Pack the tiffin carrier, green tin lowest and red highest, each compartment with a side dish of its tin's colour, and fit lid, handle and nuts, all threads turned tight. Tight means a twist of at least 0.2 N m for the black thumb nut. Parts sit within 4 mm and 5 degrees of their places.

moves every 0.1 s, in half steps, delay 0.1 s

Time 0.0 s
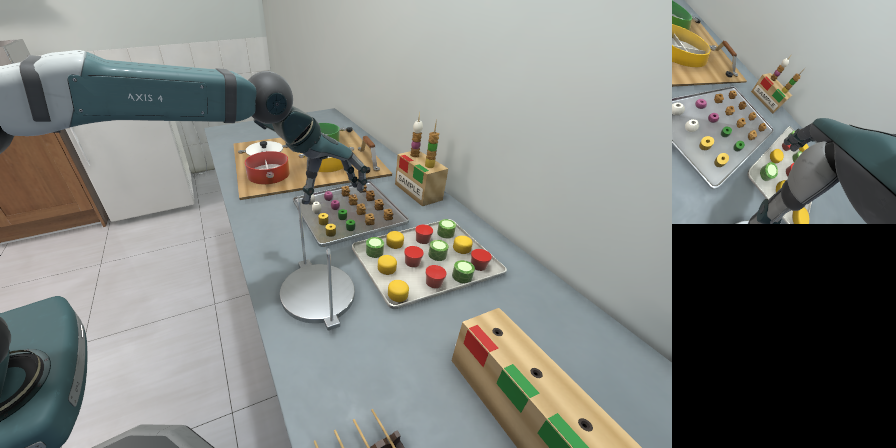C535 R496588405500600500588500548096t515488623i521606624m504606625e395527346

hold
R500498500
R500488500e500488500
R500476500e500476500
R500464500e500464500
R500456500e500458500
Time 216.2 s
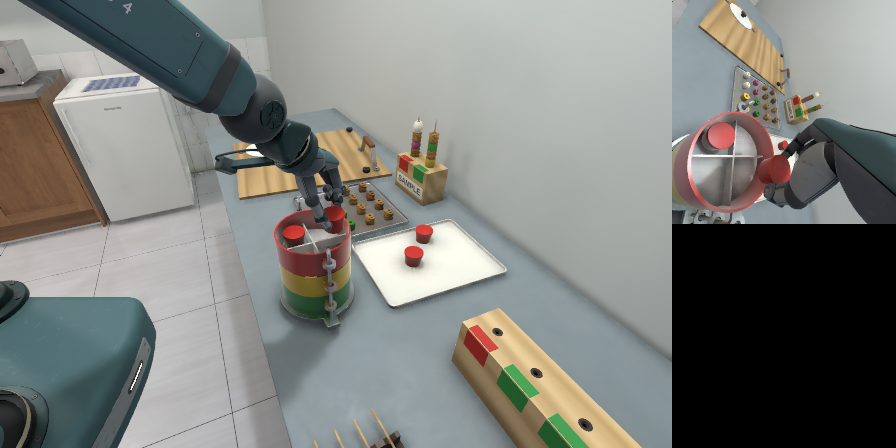C535 R496580371526596489538501593022t514521624i516573625m506543570e428474298

Rt501503500
hold
R500502500
R500512500
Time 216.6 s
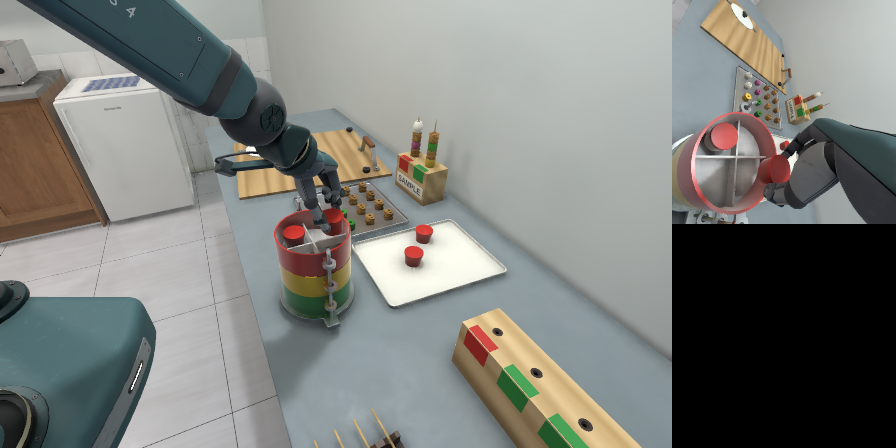C535 R495581371525596488538502593022t515521625i516573625m506543570e428474298

R498524499
R498536499
R500542500
R500542500
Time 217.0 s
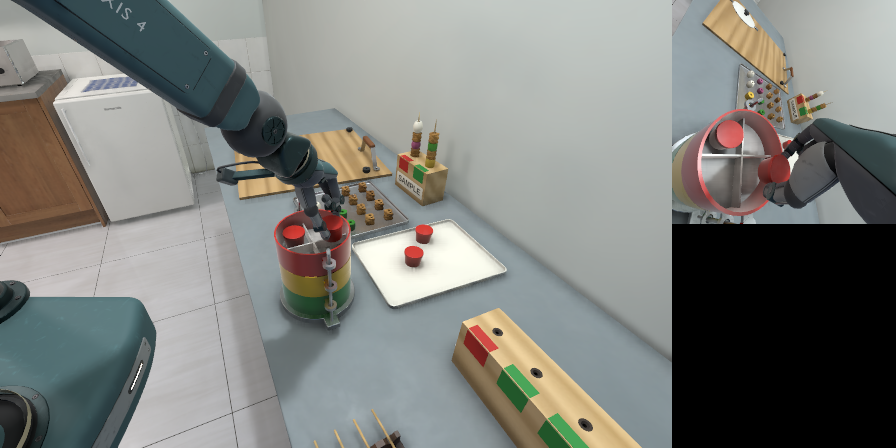C535 R495585371525596488538502593022t515521625i516573625m506543570e430475301

R500536500
R500526500
R500518500i500498500
R500510500t500501500i500499500
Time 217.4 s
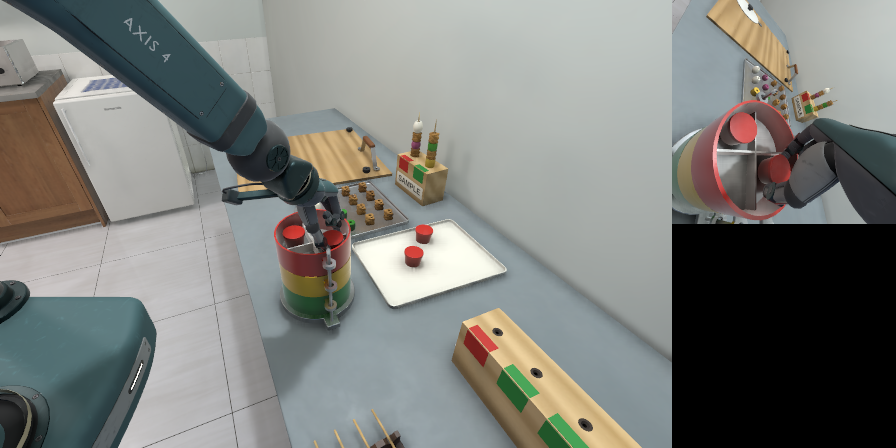C535 R495593371525596488538502593022t515521625i516573625m506543570e434477305

Rt500499500i500501500
Rt500496500i500503500
Ri500503500
hold
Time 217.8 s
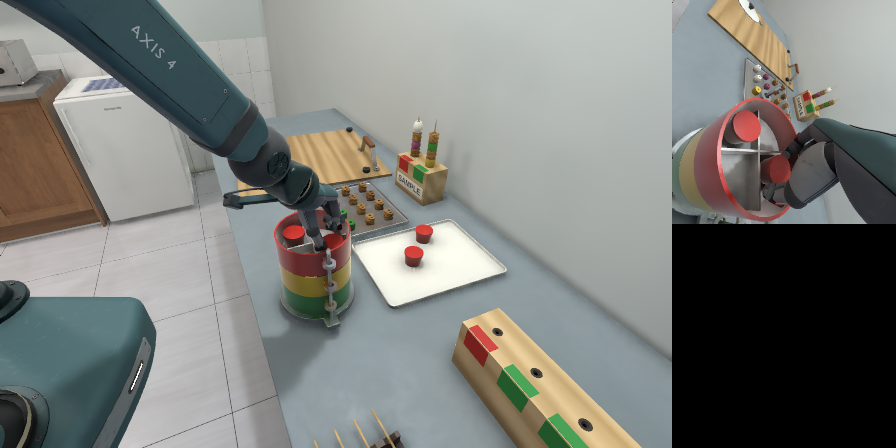C535 R495594371525596488538502593024t515520625i515575625m506543570e434477305

Rt500497500i500500499m500500501
Rt500498500i499500500m500500503
Rt500499500i500501500
Rm500500503
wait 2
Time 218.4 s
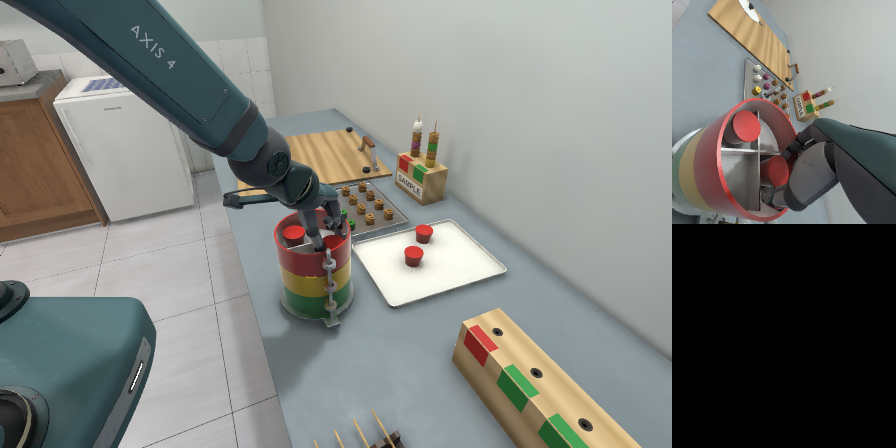C535 R495594371525596488538502593028t515516625i515577625m506543573e434477305

R500484500m500500501
R502468501t501499499i500501500
R510456508501504503500
R525458520502508505500t500499500
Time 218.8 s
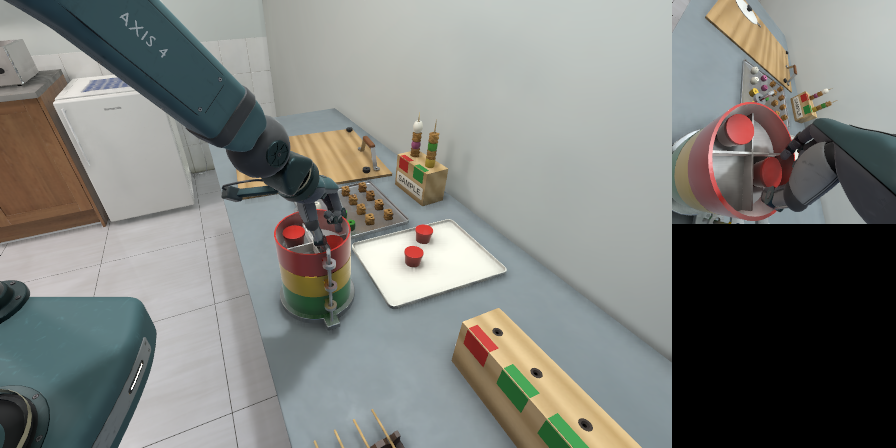C535 R496590372525596488538501592029t515516624i515577625m506543574e433476304

R549472540503514508500
R569490554507520511500
R581500563508524514500
R584500566508524514500
